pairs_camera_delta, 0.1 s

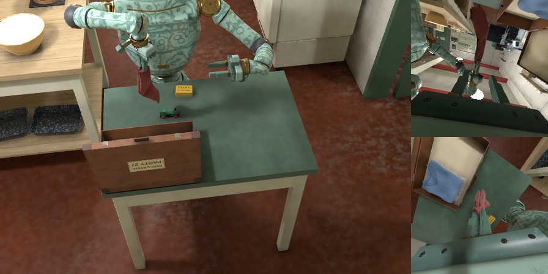R -246 -277 1794, 1 64 76, -76 -49 42, 5. L 24 -273 1848, -99 10 -6, 12 76 -63, 45. Base. Camera 1542, -2 -64 -77

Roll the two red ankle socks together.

R: position x=+8 y=-6 z=-6 rotation rx=-0.1 ry=+4.8 rz=+5.1 grip=-5 | L: position x=+0 y=+0 z=+0 | base forward=+0 left=+0 turn_left=+0.0
